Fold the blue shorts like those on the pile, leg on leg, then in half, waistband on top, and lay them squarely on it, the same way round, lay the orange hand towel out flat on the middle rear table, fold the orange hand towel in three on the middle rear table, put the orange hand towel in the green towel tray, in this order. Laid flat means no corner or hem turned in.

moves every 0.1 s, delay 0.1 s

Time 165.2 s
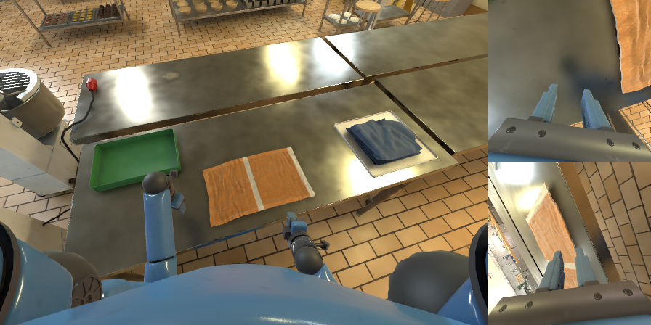C557 R545693310500568573492573432023e575636195 L434695320499600501594501467043e448654242 E500557

R489499508495505508500 L510496517502518501500
R488498507495505508506 L509496516502518501500
R488497506495506508500 L509496516502518501500
R488498506494506508500 L510496516501518501505
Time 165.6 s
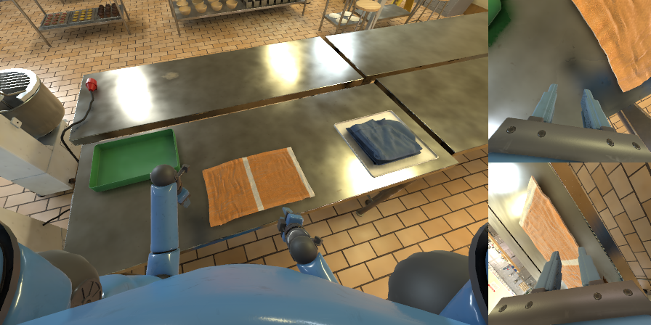C557 R540693314497573568478566428031e574640200 L438693327498600504582504442045e447654246 E500557

R489498507494505508500 L510496517501518501500
R489498507495505508504 L511497517502518501500
R489498506495506508500 L511496517502518501500
R489498505495506508500 L511497516502518501500
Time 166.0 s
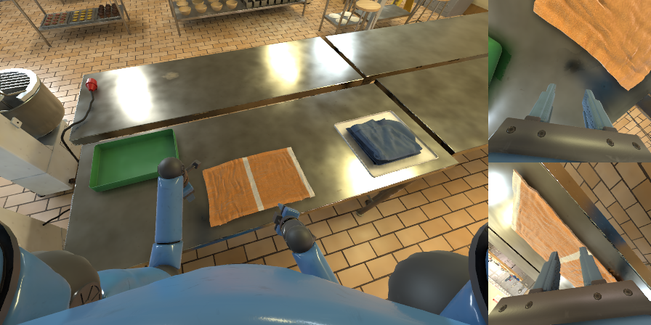C557 R535692316494578562464556426035e571644206 L443692334497600507562507422048e446654252 E500557

R489498505495506509500 L511497516502518501500
R489498505495505508504 L511497516502518501503
R489498504494505508500 L512497517502518501500
R489498504494506508500 L512497517501518501500
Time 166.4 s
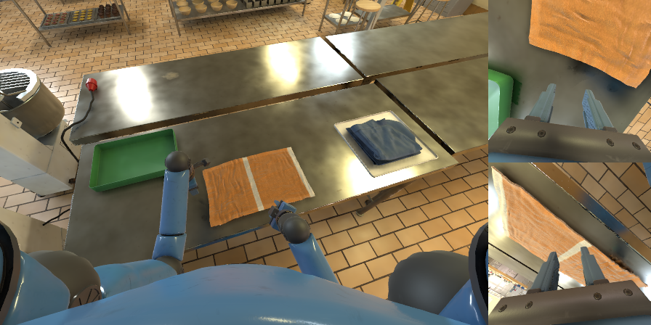C557 R530691319489582556451545425039e569647212 L448691342498599511538511408048e447653258 E500557

R489499504495506508500 L512498517501518501500
R489499504495505508504 L512498516502518501503
R490498503495506507500 L512498516501518501500
R489498502494507505500 L512498516500518501500
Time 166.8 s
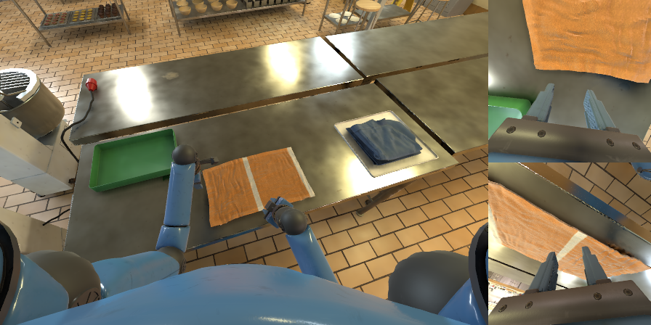C557 R526691320483584551439532427043e566649216 L453690349499599513511513401053e448652263 E500557

R489498502494507504500 L512497517500518501500
R490498503494508503504 L513498517499518501500
R490498502494508502500 L513499516498518501500
R489499502494508501500 L513498516498519501503
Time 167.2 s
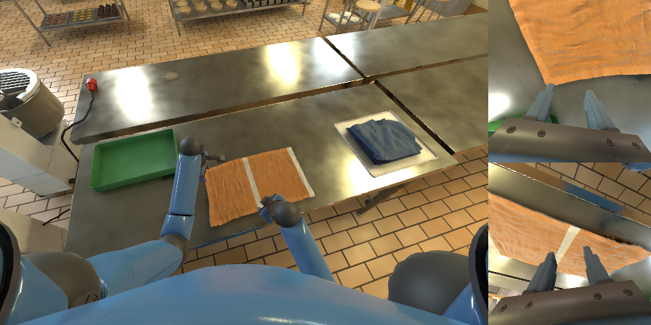C557 R521690322484588545430522432047e565651223 L459689357501599511483511402053e450650272 E500557

R489498502494508502500 L514498517499519501500
R489498502495508502504 L514498517499518501500
R489498501494508502500 L514498516499518501500
R490498501494508502500 L514498516498518501500
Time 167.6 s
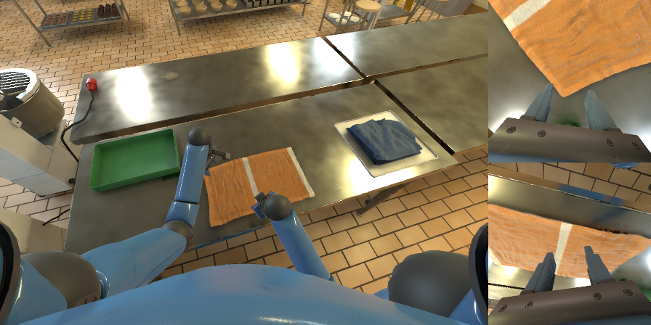C557 R516689322487591539421515440051e563653230 L465688364502600509456509411056e452647280 E500557

R490498501494509502500 L515499516498519501500
R489499501494509502504 L515499517499519501500
R489498501494508502500 L514499517499518501503
R490498500494508502500 L515498517499518501500
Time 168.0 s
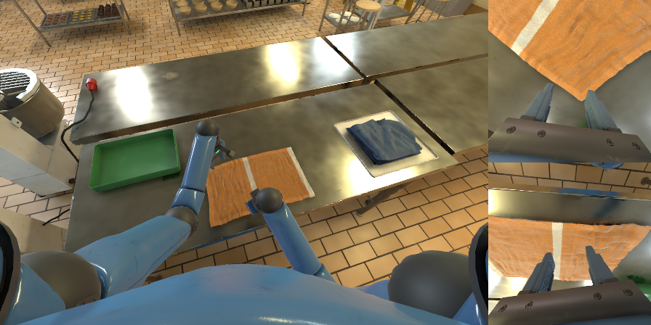C557 R511689323489594532413507450055e559654237 L471688371502600505432505427056e455642289 E500557

R490498500494508502500 L515498516499518501500
R489498500494508502503 L515498516498518501500
R489498500494508502500 L516499517498519501500
R490499499494508502500 L516499517499519501500
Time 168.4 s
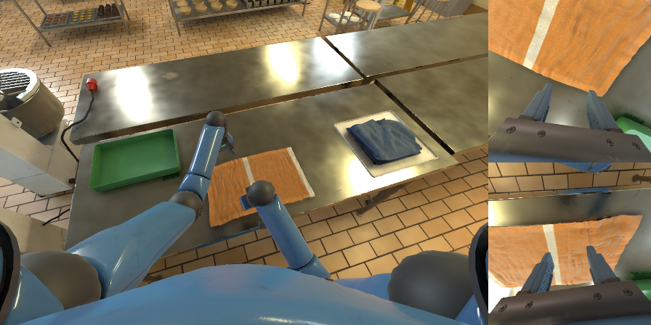C557 R507688323490596525408500461058e555654244 L478688379502600502414502449059e459636299 E500557

R490498499494508502500 L516499517499518501500
R490498499495507502500 L515499515499517501500
R494499499497505501500 L509499509500510501500
R498499499499502500503 L503499503500503501500
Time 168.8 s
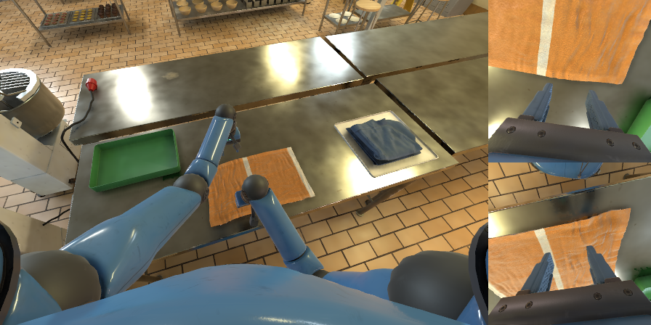C557 R502687323490598518404495472058e552654248 L485688385500600500404500473059e463627308 E500557

hold
hold
hold
hold
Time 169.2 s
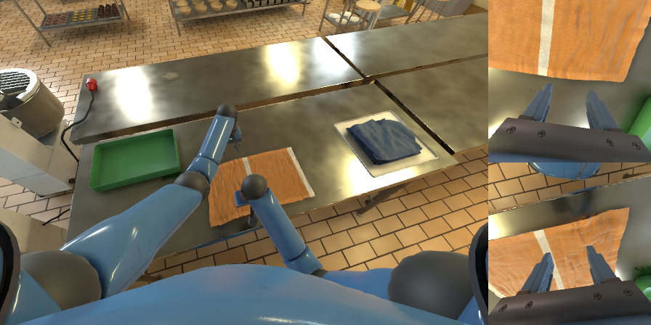C557 R502687323490598518404495473061e551654249 L485687386499600500404499474059e464626309 E500557

hold
hold
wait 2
R501500500
R502500500 L501500499
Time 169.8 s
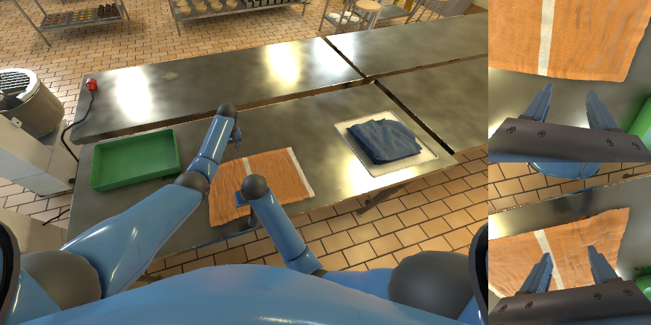C557 R502687323490598518404495473061e551654249 L485687386499600500404499473059e464626309 E500557

hold
hold
hold
R500502500 L500501500
R500508500e500509500 L500508500e499509500
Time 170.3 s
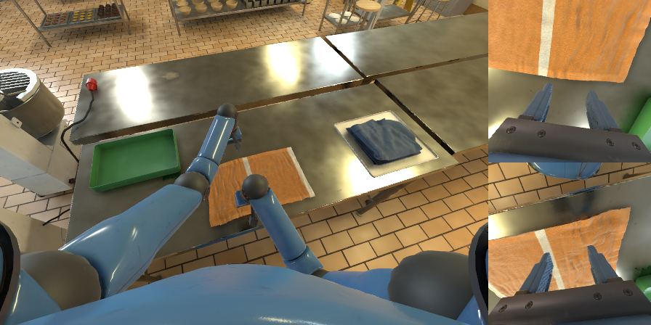C557 R503687323490598518404495473061e552654249 L485688386499600500404499473059e464626309 E500557

R500517499e500518500 L500516500e499519500
R500523499e500522500 L500523500e499523500
R500525500e501521499 L500526500e499521500
R500524500e500520499 L500524500e499520500
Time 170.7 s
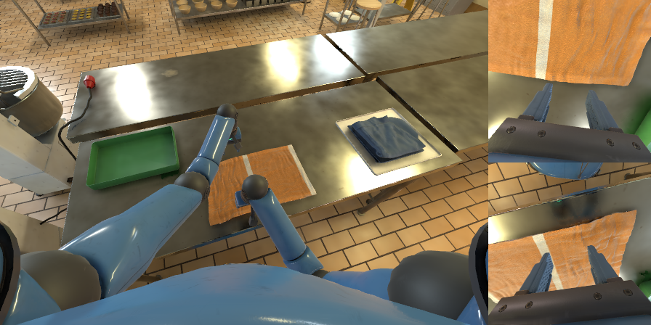C557 R503688323490598518404495473061e552654249 L485688386499600500404499473059e464626309 E500557

R500521500e500520500 L500521500e499520500
R500517500e499520501 L500516500e499521500
R500510500e499518502 L500510500e499519499
hold
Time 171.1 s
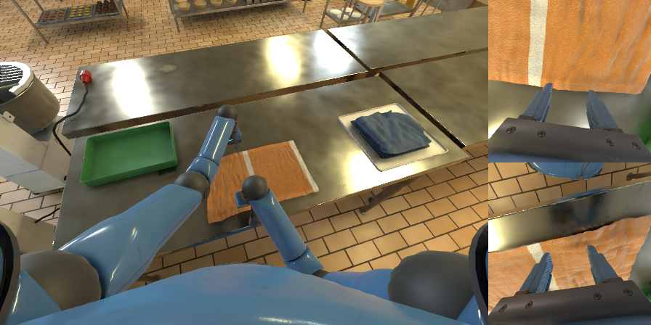C557 R503689323490598518404495473061e552654249 L485689386499600500404499473059e464626309 E500557

hold
hold
hold
hold
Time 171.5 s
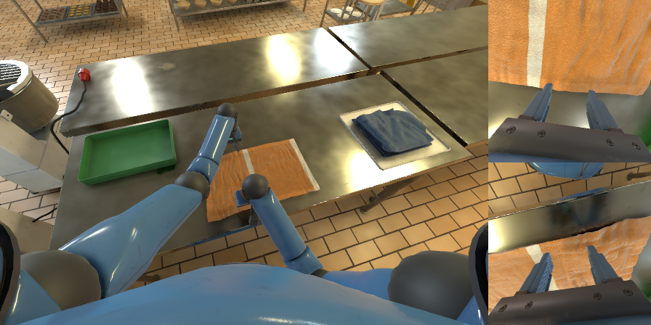C557 R503687323490598518404495473061e552654249 L485687386499600500404499473059e464626309 E500557

R500505500497500499500 L500504499
R500509500495500497500 L500509499500500499500
R500511500493500496500 L500512500
R500513499492500495500 L500513500
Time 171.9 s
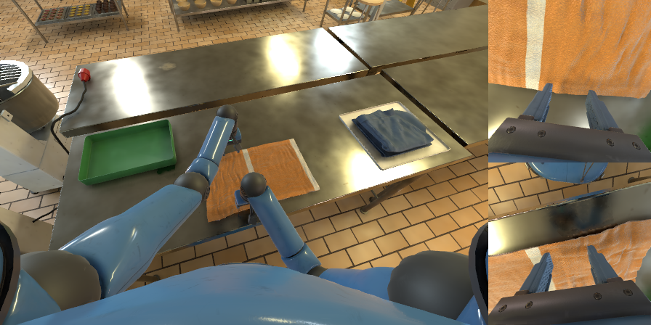C557 R503690323493599513404496473061e550654251 L485690386500600500404500473059e464626309 E500557

R500512499493500496500 L501511500
R500509499495500496500 L501509500
R500505500497500498500 L501505499
hold
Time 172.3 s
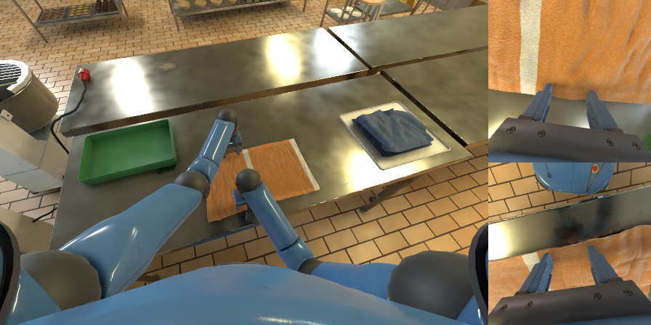C557 R503694322499600504404500473061e547653255 L486694385500600500404500473059e464626309 E500557

hold
R500499499
R500500499 L500500500
R500503500 L500503500
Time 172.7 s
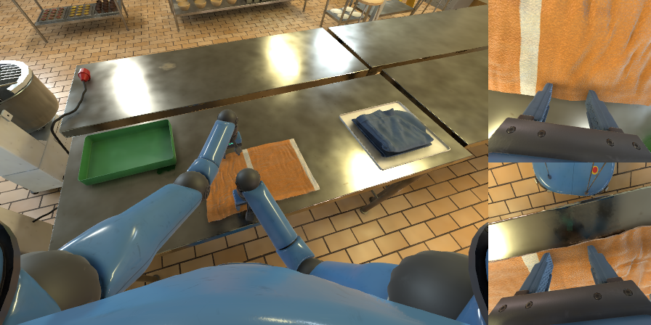C557 R503694322499600503404499474061e547653256 L486695385500600500404500473059e464626309 E500557

R500505500 L500506500
R500504500 L500505500
R500502500500500500497
hold
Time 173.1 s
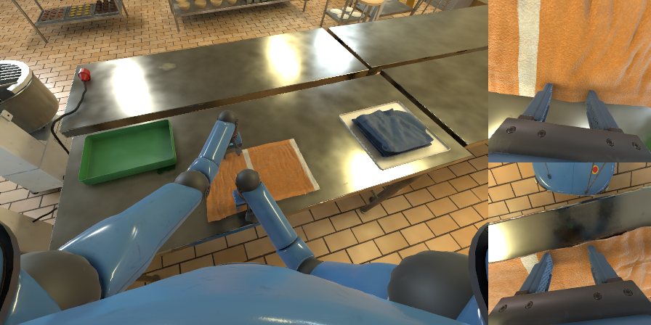C557 R503696323499600503404500474061e547653256 L486696386500600500404500473059e464625310 E500557

hold
R500502500500500500509
hold
hold
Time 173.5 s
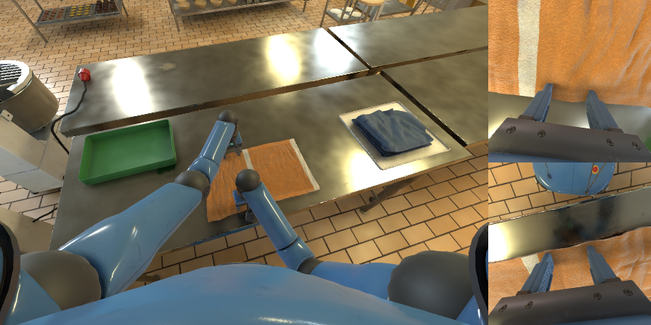C557 R503696323499600503404500474058e547653256 L486696386500600500404500473059e465625310 E500557

hold
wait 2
R500502500500500500490 L500503500500500500493
R500502500500500500490
R501502500500500500490 L500503500500500500493
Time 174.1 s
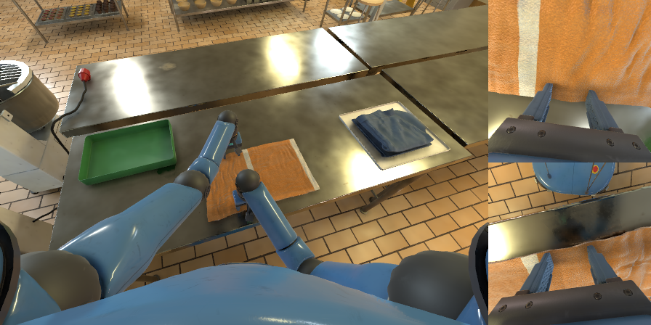C557 R503696323499600504404500474060e547653256 L486696386500600500404500473058e464625310 E500557

hold
hold
hold
R500502500499500500493 L499503500500500500490
L499503500500500500490
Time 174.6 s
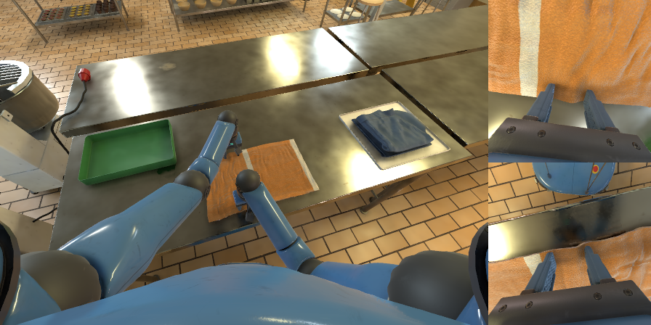C557 R503696323499600504404500474050e547653256 L486696386500600500404500473052e465625310 E500557

L499503500500500500490
R500502501500500500504
L500503499
hold
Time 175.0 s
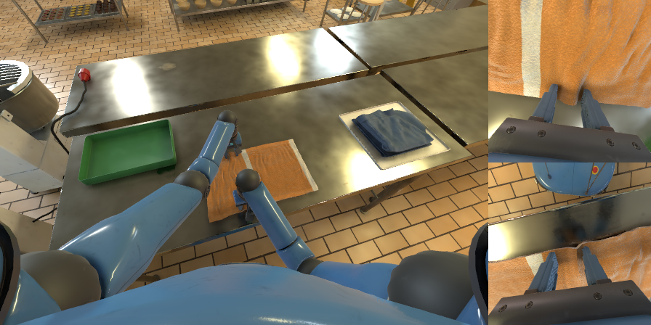C557 R503696323499600503404500474043e547653256 L486696386500600500404500474042e464625310 E500557

R500502500500500500492 L500503499499500500494
hold
hold
hold
